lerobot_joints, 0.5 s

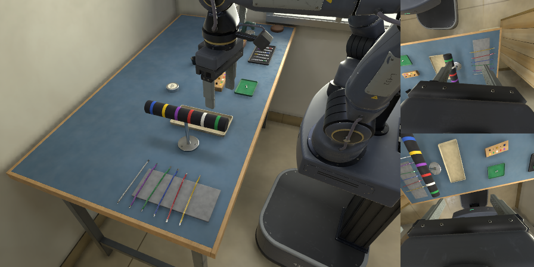R joints -51 41 -13 56 -7 97 40, 437 76 357, 0 0 -100, 0 -100 0, 110. L joints 10 -5 0 93 -20 89 -16, 336 367 336, 0 0 -100, 10 100 0, 73. Torso joints 456. Camera 110 818 709, 38 -60 -70, -87 -50 -5
{"right_j1.pos": -51.0, "right_j2.pos": 41.2, "right_j3.pos": -12.6, "right_j4.pos": 56.1, "right_j5.pos": -6.9, "right_j6.pos": 96.6, "right_j7.pos": 40.4, "right_grip.pos": 100, "left_j1.pos": 9.6, "left_j2.pos": -5.4, "left_j3.pos": -0.2, "left_j4.pos": 92.8, "left_j5.pos": -19.7, "left_j6.pos": 89.3, "left_j7.pos": -15.7, "left_grip.pos": 66, "t1.pos": 455.9}

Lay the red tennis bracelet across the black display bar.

{"right_j1.pos": -49.2, "right_j2.pos": 36.0, "right_j3.pos": -13.3, "right_j4.pos": 62.4, "right_j5.pos": -8.1, "right_j6.pos": 94.7, "right_j7.pos": 37.7, "right_grip.pos": 100, "left_j1.pos": 10.9, "left_j2.pos": 0.9, "left_j3.pos": -3.2, "left_j4.pos": 96.5, "left_j5.pos": -20.0, "left_j6.pos": 78.3, "left_j7.pos": -37.9, "left_grip.pos": 17, "t1.pos": 455.9}
